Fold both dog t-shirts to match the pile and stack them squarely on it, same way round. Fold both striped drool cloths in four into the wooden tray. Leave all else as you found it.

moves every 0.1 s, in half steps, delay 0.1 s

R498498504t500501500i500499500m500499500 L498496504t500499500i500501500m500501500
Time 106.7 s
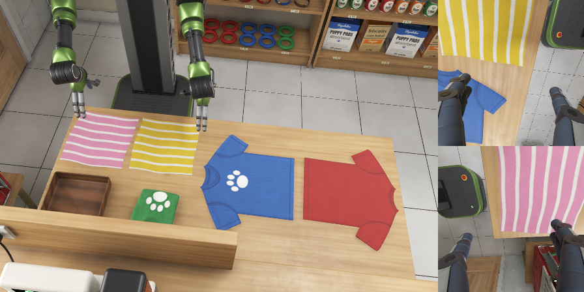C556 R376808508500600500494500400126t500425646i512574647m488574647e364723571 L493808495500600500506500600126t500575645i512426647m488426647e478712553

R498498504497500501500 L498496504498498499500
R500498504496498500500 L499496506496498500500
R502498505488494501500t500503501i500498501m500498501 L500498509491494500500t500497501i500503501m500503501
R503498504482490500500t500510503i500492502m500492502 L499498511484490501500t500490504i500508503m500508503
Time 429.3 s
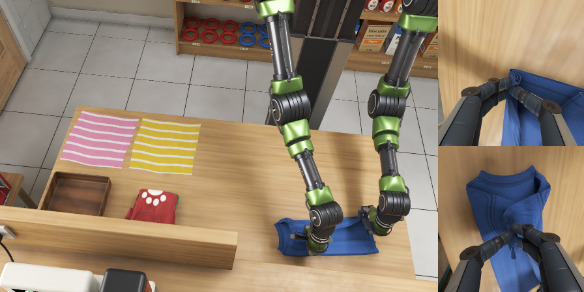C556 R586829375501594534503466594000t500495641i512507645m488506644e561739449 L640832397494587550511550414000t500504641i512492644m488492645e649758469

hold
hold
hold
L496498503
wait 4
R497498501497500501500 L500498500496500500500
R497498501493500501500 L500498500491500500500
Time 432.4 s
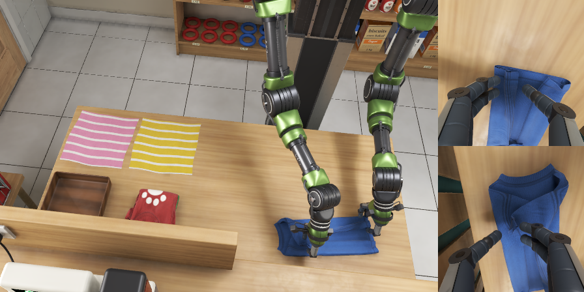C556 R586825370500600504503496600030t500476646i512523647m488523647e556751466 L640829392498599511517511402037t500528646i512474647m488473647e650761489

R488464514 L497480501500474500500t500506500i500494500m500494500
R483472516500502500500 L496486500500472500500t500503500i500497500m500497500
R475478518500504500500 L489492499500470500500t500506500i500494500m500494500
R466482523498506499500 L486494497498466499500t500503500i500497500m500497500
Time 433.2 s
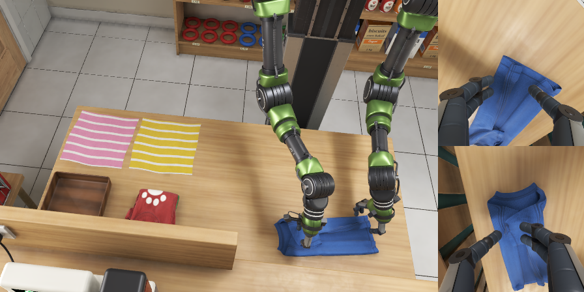C556 R578817375500600503506497600030t500476646i512523647m488523647e552755474 L638825391495599509547510412059t500539646i512463647m488463647e649761486

R431486541500512500500 L462498491498456499500t500508500i500492500m500492500
R428486543500512500500 L458498489498454499500t500504500i500496500m500496500
R425488544497514501500 L456498488499454497500t500508500i500492500m500492500
R424488546497514501500 L455496487499452497500t500504500i500496500m500496500
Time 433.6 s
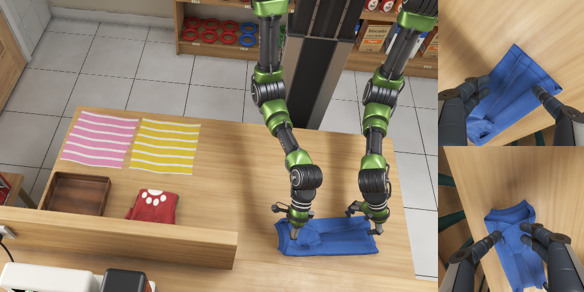C556 R568815381501600502513498599030t500476646i512523647m488523647e548758481 L632824389494600507566509426072t500545646i512456647m488456647e647761482

R424488546497514501500 L453496486499452497500t500507500i500492500m500492500
R425490544499514502500 L452496488499452497500i500495500m500495500
R428490543499512502500 L450498487498452499500t500507500i500493500m500493500
R431492541499512502500 L451496486498454499500m500495499
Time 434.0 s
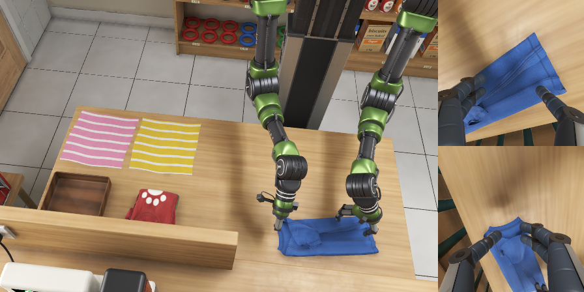C556 R557813388501600501520499598030t500476646i512523647m488523647e544760490 L625824387494600505583508445086t500552646i512449647m488449647e644759475

R437492537499512502500 L453498486498456499500t500506499i500494499m500494499
R444492534500512500500 L452498488499458497500t500505500i500495500m500495500
R450494530500510500500 L454498489501458498500t500505500i500494500m500495500
R459494526500508500500 L455498490501460498500
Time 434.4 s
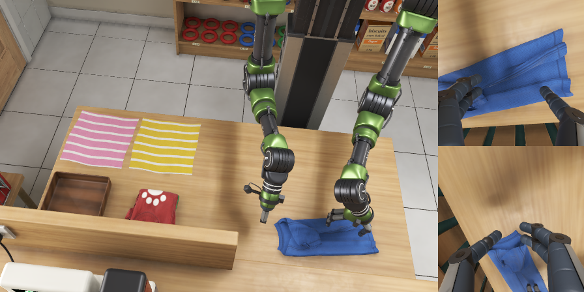C556 R546812393500600500526500596030t500476646i512523647m488523647e542761496 L618824385494600502594507466099t500559646i512443647m488443647e639757468

R469496520 L460498490501464498500t500504500i500496500m500496500
R479498514499504502500 L462498491500468500500t500505500i500496500m500495500
L466496491498472499500i500496500
L470496493498476499500t500503500i500496500m500496500
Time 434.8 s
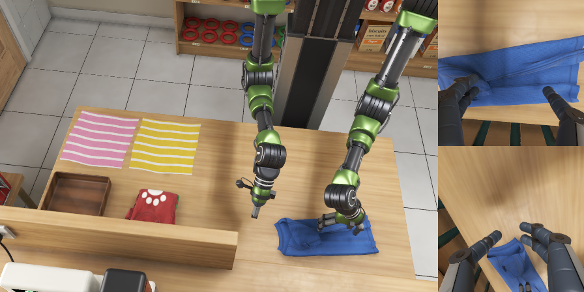C556 R541811397500600500530500595030t500476646i512523647m488523647e541761500 L611824383494600501599506486110t500564646i512438647m488438647e634754462

R498498504 L475498496501480498500
L479500498500484500500t500502500i500498500m500498500
L484502501500488500500
L486506501500490500500i500499500m500499500
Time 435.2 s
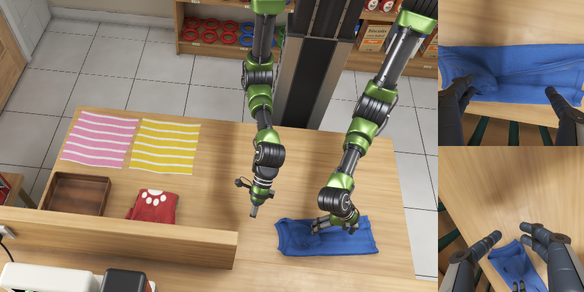C556 R540811397500600500530500595030t500476646i512523647m488523647e541761500 L607824382495600500600505498117t500567646i512433647m488433647e631752458

L488512501
L492516503500494500500t500501500m500499500
L495518502
L497514501
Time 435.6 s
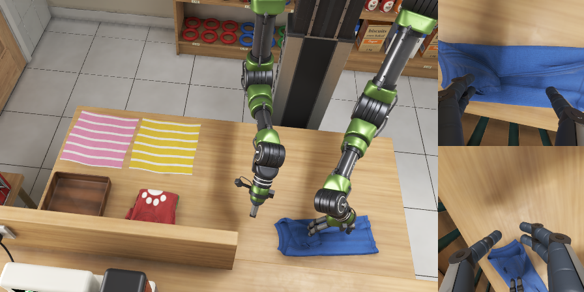C556 R540811397500600500530500595030t500476646i512523647m488523647e541761500 L605826382495600500600505502119t500569646i512432647m488432647e630751456

L497508501
L499504502
hold
hold
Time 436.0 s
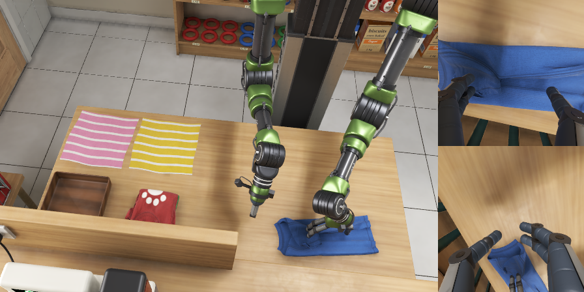C556 R540811397500600500530500595030t500476646i512523647m488523647e541761500 L604828382495600500600505504120t500570646i512432647m488432647e629750455

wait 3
R502498501 L502498501
hold
hold
R502500501 L502500501
L502502501
L502506501
L501508503
L501512503
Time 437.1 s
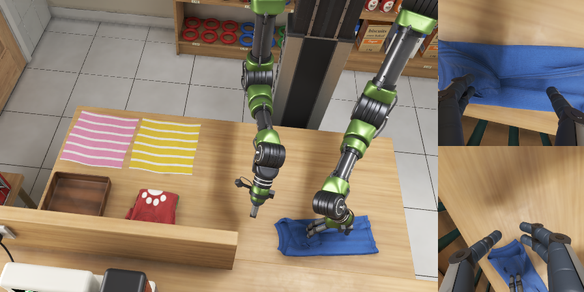C556 R540811397500600500530500595030t500476646i512523647m488523647e541761500 L604828381495600500600505503121t500570646i512432647m488432647e629750455

L501514503
L501516503
L502516501
L501518503
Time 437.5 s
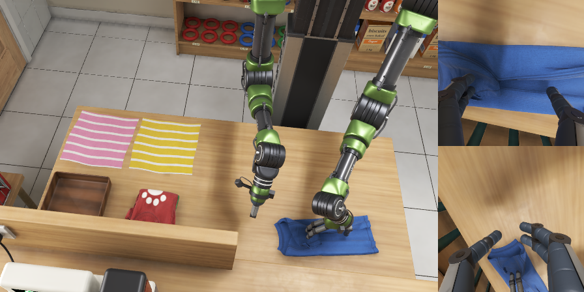C556 R540811397500600500530500595030t500476646i512523647m488523647e541761500 L604830381495600500600505503121t500570646i512432647m488432647e629750454

L502516501
L501514503
L502512501
L502510501
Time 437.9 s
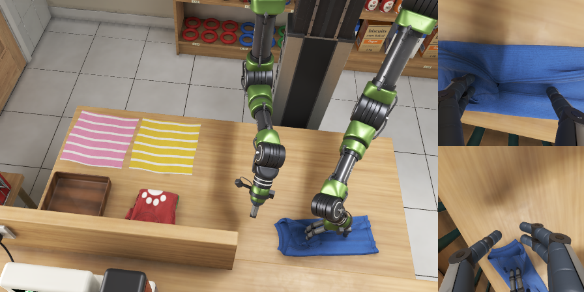C556 R540811397500600500530500595030t500476646i512523647m488523647e541761500 L604833381495600500600505503121t500570646i512432647m488432647e628749453

hold
hold
L501500503
hold
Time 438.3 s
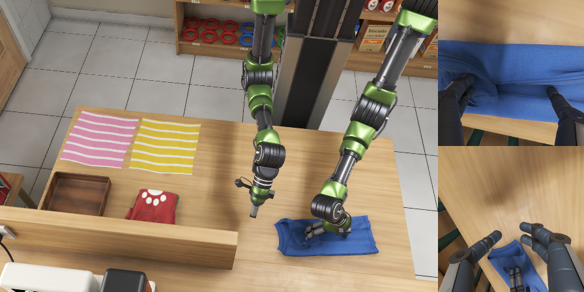C556 R540811397500600500530500595030t500476646i512523647m488523647e541761500 L604834381495600500600505503121t500570646i512432647m488432647e628749453

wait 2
B499500500
B491500500
B477500500
B460500500
R502492513 Lt500499500 B448500500
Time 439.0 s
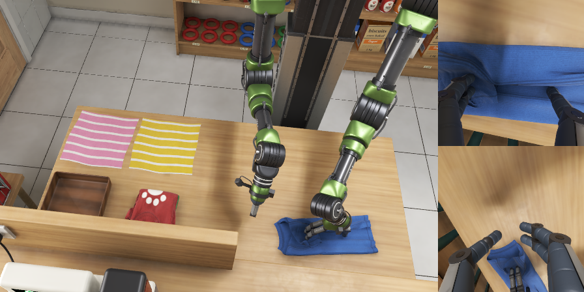C556 R540812399500600501530499595030t500476646i512523647m488523647e542761504 L604835384495600500600505504121t500570646i512432647m488432647e629749457

B443500501
B444500501
B452500500
B465500500
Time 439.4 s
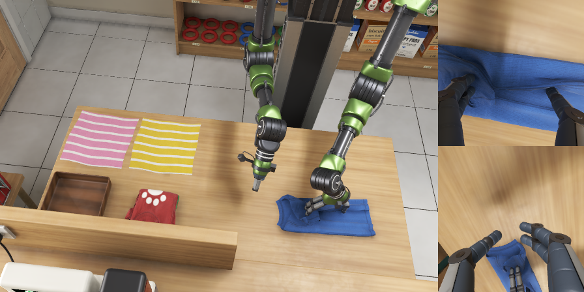C556 R543811423500600500530501595030t500476646i512523647m488523647e544761526 L607834408495600499600505504120t500569646i512432647m488432647e631749479

B483500500
hold
hold
hold
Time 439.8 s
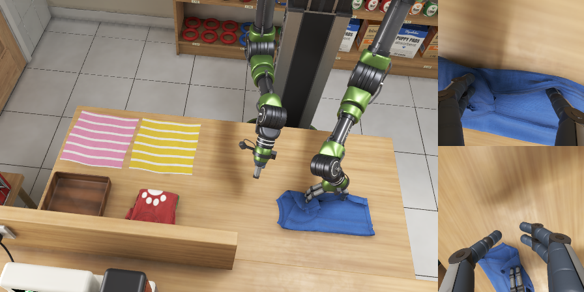C556 R544811432500600500530500595030t500476646i512523647m488523647e545761535 L608834417495600499600505504120t500569646i512432647m488432647e632749488

hold
hold
hold
hold
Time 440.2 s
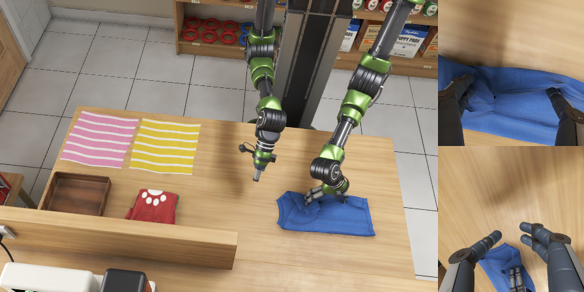C556 R544811431500600500530500595030t500476646i512523647m488523647e545761534 L608835416495600500600505504120t500569645i512432647m488432647e632749488

hold
hold
hold
hold
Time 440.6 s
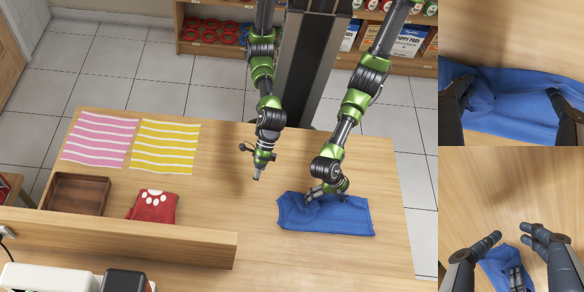C556 R544811431500600500530500595030t500476646i512523647m488523647e545761534 L608835416495600500600505504120t500569645i512432647m488432647e632749488

L501498503
hold
hold
hold
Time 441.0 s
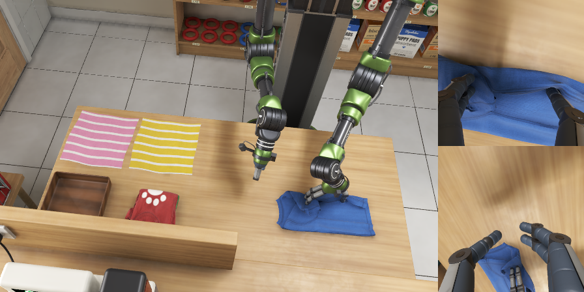C556 R544811431500600500530500595030t500476646i512523647m488523647e545761535 L608834416495600500600505504120t500569645i512432647m488432647e632749488

L501498498500502500500
L501498494500506500500
L501498489500510500500
L501498485500514500500
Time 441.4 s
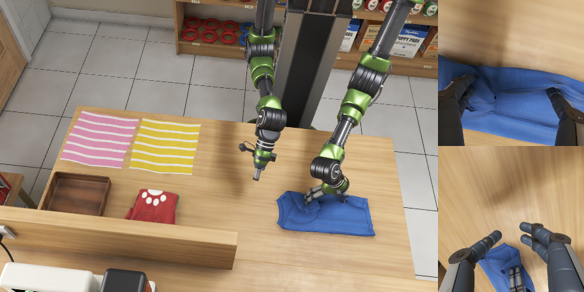C556 R544811431500600500530500595030t500476646i512523647m488523647e545761534 L608834416495600500600505503120t500569645i512432647m488432647e632749487

L500498482500518500500
L498498478500520500500
L499498477500520500500
L498498474500520500500
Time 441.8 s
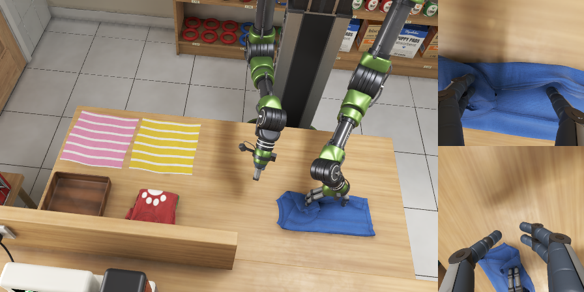C556 R544811431500600500530500595030t500476646i512523647m488523647e545761534 L608834413495600501600505494120t500569645i512432647m488432647e631747485

L500498475500520500500
L500498479500518500500
L500498479497516501500
L499498484497514501500
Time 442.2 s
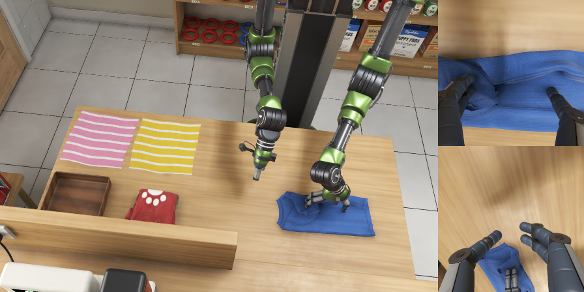C556 R544811431500600500530500595030t500476646i512523647m488523647e545761534 L608834409495600501599505484120t500569645i512432647m488432647e630745482

L499498488
L501500494500508500500
hold
L500504500499502497500
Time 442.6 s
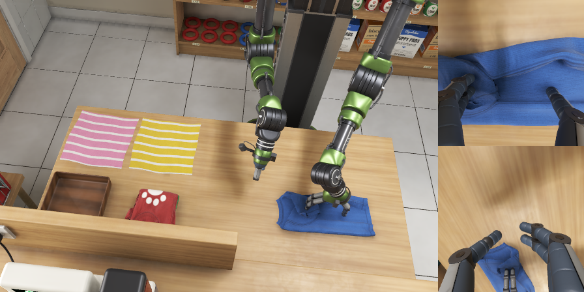C556 R544811431500600500530500595030t500476646i512523647m488523647e545761534 L608834406495600501597505478120t500569645i512432647m488432647e630744481

L499504502
L499504502
L501504503
hold
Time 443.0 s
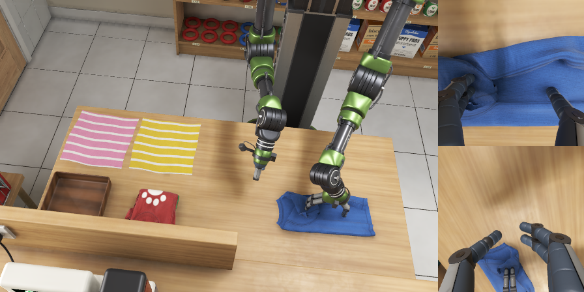C556 R544811431500600500530500595030t500476646i512523647m488523647e545761534 L608835406496600501597504477120t500569645i512432647m488432647e629744480

hold
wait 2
L500502504501502498500m500501500
L501502507501506498500
L499502511500512500500
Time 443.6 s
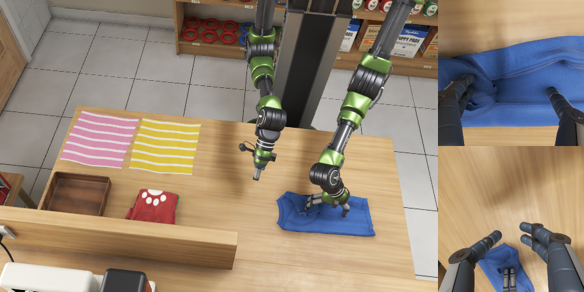C556 R544811431500600500530500595030t500476646i512523647m488523647e545761534 L608835406497600501597504477120t500569645i512432647m488432646e629744480

L498502517500516500500
L497502523500522500500i500499500
L496502529500526500500
L497502532500532500500
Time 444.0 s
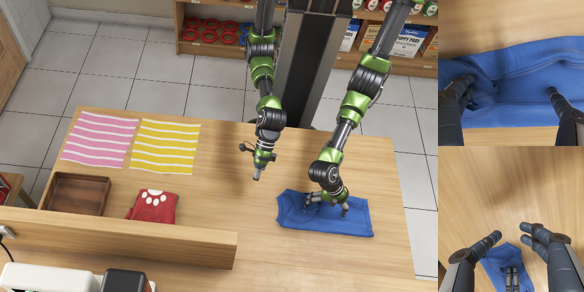C556 R544811431500600500530500595030t500476646i512523647m488523647e545761534 L607835408497600501595503468121t500570645i512432647m488432646e630746483

L496502534500534500500
L495502536500536500500i500501500
L493502535500536500500
L493502535500536500500t500498501
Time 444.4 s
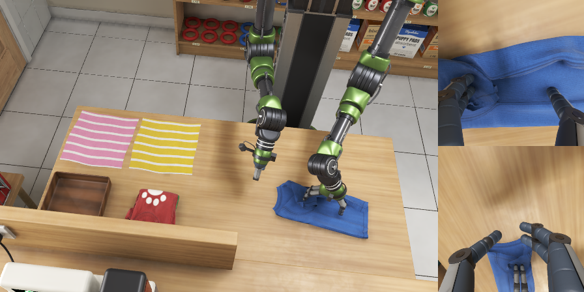C556 R544811431500600500530500595030t500476646i512523647m488523647e545761534 L606835413497600501588503453121t500570645i512432647m488432646e632750490

L494502533500534500500
L496502529500530500500
L498502526500526500500
L498502521501520498500
